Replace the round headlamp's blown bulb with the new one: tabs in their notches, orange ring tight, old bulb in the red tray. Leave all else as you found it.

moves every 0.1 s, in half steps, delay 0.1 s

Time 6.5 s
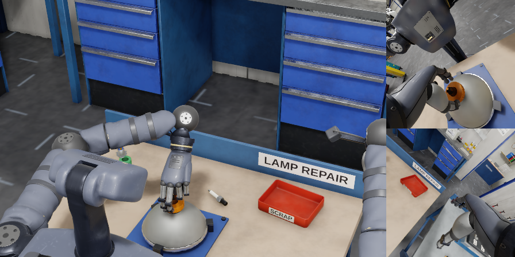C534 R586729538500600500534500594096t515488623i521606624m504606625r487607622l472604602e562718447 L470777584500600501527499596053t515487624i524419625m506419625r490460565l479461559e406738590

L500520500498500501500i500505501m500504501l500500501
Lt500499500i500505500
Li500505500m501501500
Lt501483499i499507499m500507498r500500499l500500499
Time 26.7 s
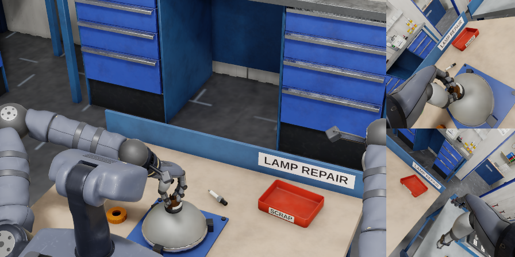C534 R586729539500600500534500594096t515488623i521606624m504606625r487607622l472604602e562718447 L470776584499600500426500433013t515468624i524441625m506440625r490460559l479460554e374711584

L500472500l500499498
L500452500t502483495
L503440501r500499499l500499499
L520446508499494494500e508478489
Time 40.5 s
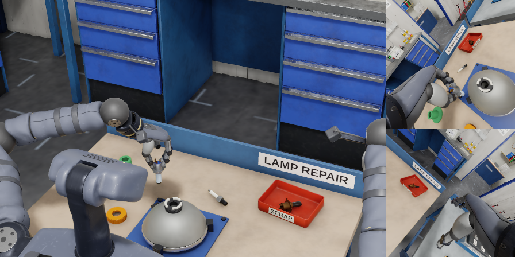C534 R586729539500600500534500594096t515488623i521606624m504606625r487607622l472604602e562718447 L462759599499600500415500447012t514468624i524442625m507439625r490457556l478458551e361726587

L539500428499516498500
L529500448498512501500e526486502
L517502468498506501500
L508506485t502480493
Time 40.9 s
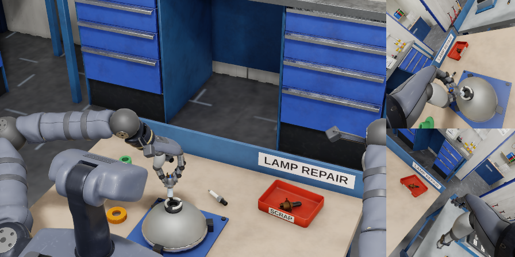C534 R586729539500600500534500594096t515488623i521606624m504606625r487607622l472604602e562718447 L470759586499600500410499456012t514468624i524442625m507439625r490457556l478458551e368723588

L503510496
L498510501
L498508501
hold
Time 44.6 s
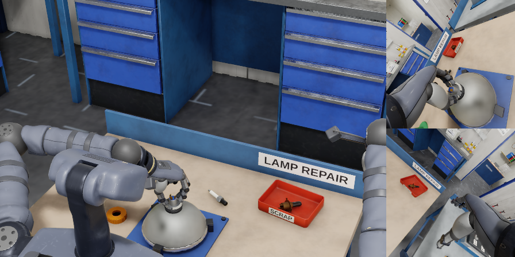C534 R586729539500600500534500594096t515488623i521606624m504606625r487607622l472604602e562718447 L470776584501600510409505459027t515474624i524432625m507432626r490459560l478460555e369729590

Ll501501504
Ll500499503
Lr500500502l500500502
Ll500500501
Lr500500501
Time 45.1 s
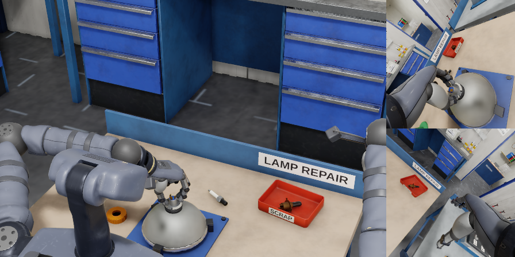C534 R586729539500600500534500594096t515488623i521606624m504606625r487607622l472604602e562718447 L470776584501600510409505459027t515474624i524432625m507432626r490460566l479461559e369729590

Lm499501500
L500494500
L500482500
L489470506500492500500t500503500i500497500m500497500
L470462516499478498500
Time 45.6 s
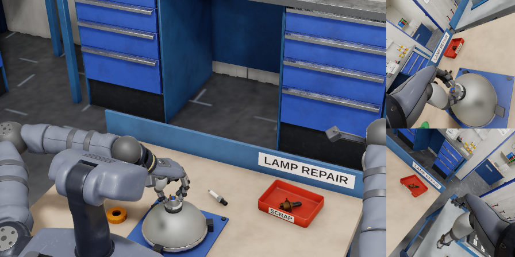C534 R586729539500600500534500594096t515488623i521606624m504606625r487607622l472604602e562718447 L470774584501600510409505459027t515474624i524432625m506432626r490460566l479461560e369728589

L447466528498462496500t500509500i500492500m500491500
L425482537495446496500
L414494543495438496500t500507500i500493500m500493500e444492480
L413500546495436496500t500508500i500492500m500493500e450494479
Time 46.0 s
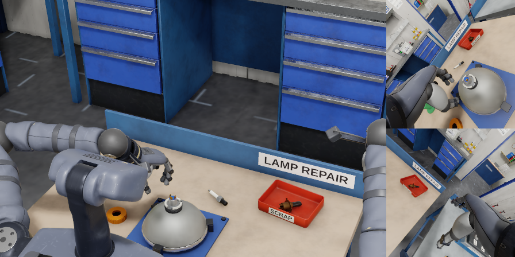C534 R586729539500600500534500594096t515488623i521606624m504606625r487607622l472604602e562718447 L457768591501600508427506432043t515482624i524424625m506424626r490460566l479461560e361725587

L419510543494434497500m500494499e459500483
L424526540495434498500t500508500i500492500m500492499e472506490
L432546538496434500500i500495500m500495500e486514499
L439568534496436500500t500506500i500495500m500495500e498524505
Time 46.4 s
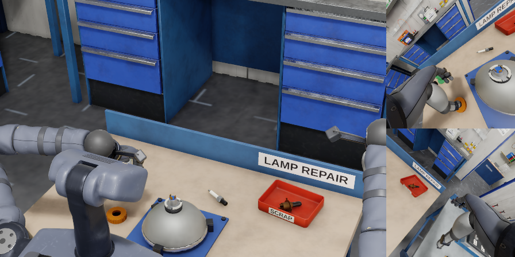C534 R586729539500600500534500594096t515488623i521606624m504606625r487607622l472604602e562718447 L440772600501600504468504405060t515490624i524416625m506416625r490460566l479461560e351725583

L450582526496442500500e506530511
L465584519496450500500m500498500e515532515
L477570512498462501500e516528514
L486548507500476500500
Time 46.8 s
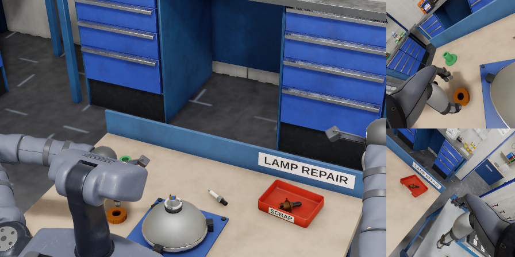C534 R586729539500600500534500594096t515488623i521606624m504606625r487607622l472604602e562718447 L430789605501600500509500400067t515495624i524412625m506412625r490460566l479461560e351731585

L493526504500486500500
hold
hold
L500500500
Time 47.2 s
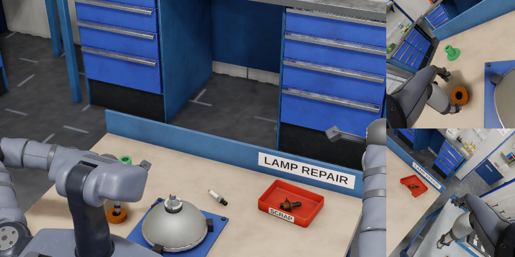C534 R586729539500600500534500594096t515488623i521606624m504606625r487607622l472604602e562718447 L429794606500600501518501402068t515495624i524412625m506412625r490460566l479461560e353735586

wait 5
L498506496t500499500
L497516495t500498500
L496528493t500493500i500503500m500502500r500500499
L496536493t500498500i500502500r500499500
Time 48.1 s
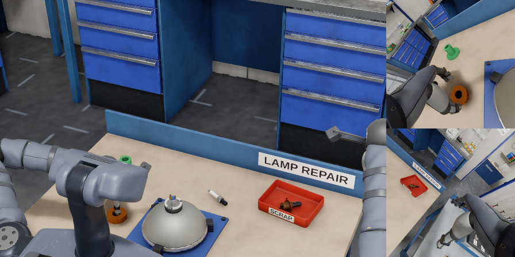C534 R586729539500600500534500594096t515488623i521606624m504606625r487607622l472604602e562718447 L428795605500600500518500402067t515494624i524412625m506412625r490460566l479461560e353735586

L497538495498500501500r500500501
L498534496r500500501
L499526498
L500518500
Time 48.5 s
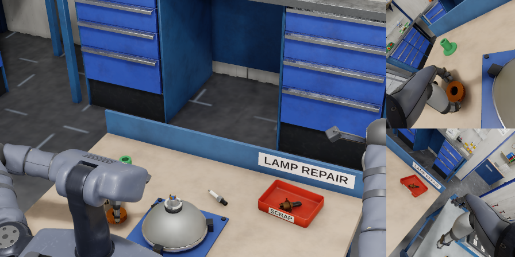C534 R586729539500600500534500594096t515488623i521606624m504606625r487607622l472604602e562718447 L428803604500600500518500402063t515492624i524414625m506414625r490460566l479461560e353740587

L500510500
hold
hold
Lt500495500i500504500m500504500
Lt500494500i500505500m500505500
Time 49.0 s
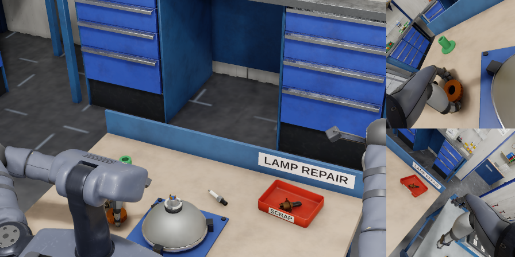C534 R586729539500600500534500594096t515488623i521606624m504606625r487607622l472604602e562718447 L428806604500600500518500402063t515492624i524414625m506414625r490460566l479461560e353741587

Li500505500m500505500
Lt500495500i500505500m500505500
Lt500501500i500501500m500505500
Lt501485499i499507500m500506499r500500498l500500499
Lt502469494i499514498m500513497r500500497l501500497
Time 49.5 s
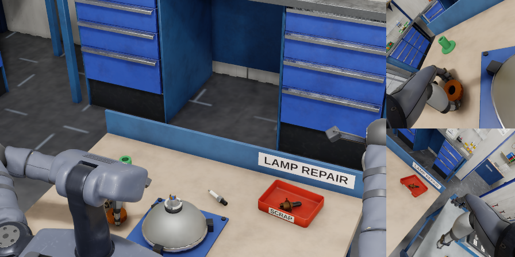C534 R586729539500600500534500594096t515488623i521606624m504606625r487607622l472604602e562718447 L428806604500600500518500402054t515489624i524419625m506420625r490460566l479461560e353741587

Lt504456487i498521496m500518494
Lm500519494r500500497l501499497
Lt504457486i498523495m500522493r500500497l501499497
hold
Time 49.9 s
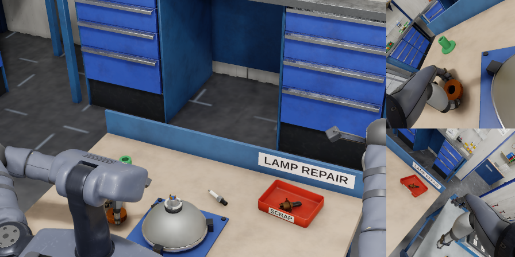C534 R586729539500600500534500594096t515488623i521606624m504606625r487607622l472604602e562718447 L428806604500600500518500402050t515485624i524420625m506420625r490460563l479461556e353741587

Lr500500497l500500498
hold
L500498500r500500497l500500498
L500490500e502488499
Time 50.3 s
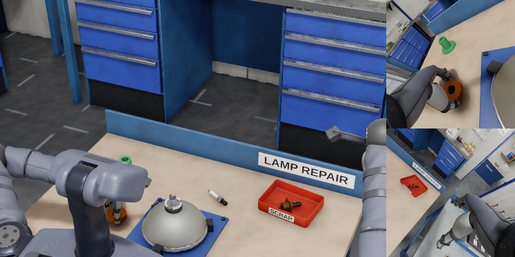C534 R586729539500600500534500594096t515488623i521606624m504606625r487607622l472604602e562718447 L428806604500600500518500402050t515485625i525421625m507420625r490460560l479460554e353741587

L500476500
L505454497500494500500r500499498l500499499
L511436494500486500500
L520420492500476500500e541454505
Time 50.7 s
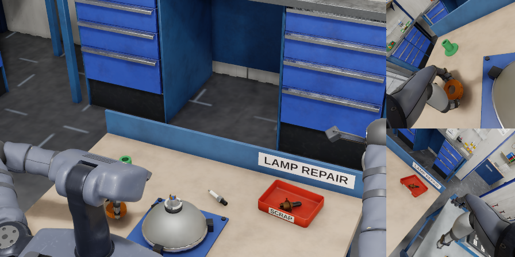C534 R586729539500600500534500594096t515488623i521606624m504606625r487607622l472604602e562718447 L429798604500600500521500402050t515485625i525421625m507420625r491460557l479460552e354738587

L529410487500466500500t505457485r499499499l500499499e557420502
L536406483500458500500e574394490
L542410480501454502500e584388479
L551424476498448501500i497523495r500498500e599394468
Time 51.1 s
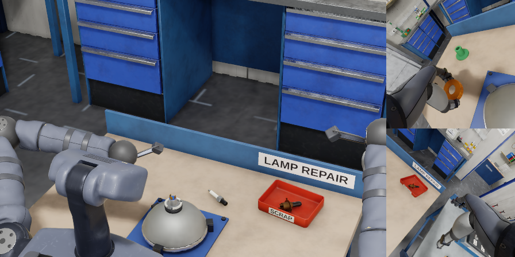C534 R586729539500600500534500594096t515488623i521606624m504606625r487607622l472604602e562718447 L435779601500600500547500412050t515485624i525421625m507420625r490459556l478458551e365722587

L559440471498442501500e609404458
L567462469500440500500e618424454
L573480466500440500500e621448455
L576492464500440500500e618472458
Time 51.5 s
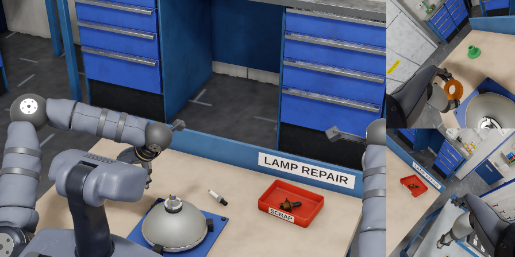C534 R586729539500600500534500594096t515488623i521606624m504606625r487607622l472604602e562718447 L449768594500600500580500440050t515485624i525421625m507420625r490457556l478458551e389701578

L576500464500440500500e610496465
L573504466500444500500e592528486
L566506470499450498500e573548505
L545506479499462498500e550534501
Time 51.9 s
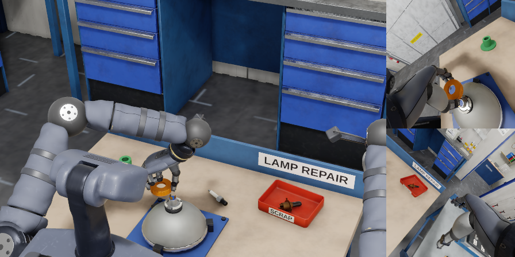C534 R586729539500600500534500594096t515488623i521606624m504606625r487607622l472604602e562718447 L465768587499600501598501479050t515485624i525421625m507420625r490457556l478458551e412700571

L526502489499476498500e533510489
L511500494500490500500
hold
L500500500
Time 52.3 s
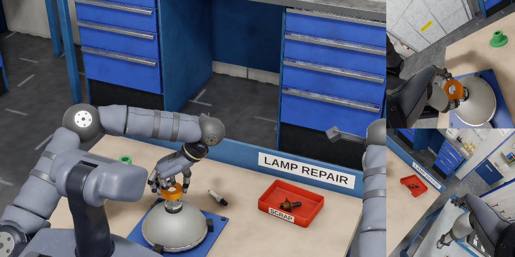C534 R586729539500600500534500594096t515488623i521606624m504606625r487607622l472604602e562718447 L470768584499600500600501495050t515485624i525421625m507420625r490457556l478458551e420705570

L500500500499500498500
L500502500
L500510500
L500520500e506502499
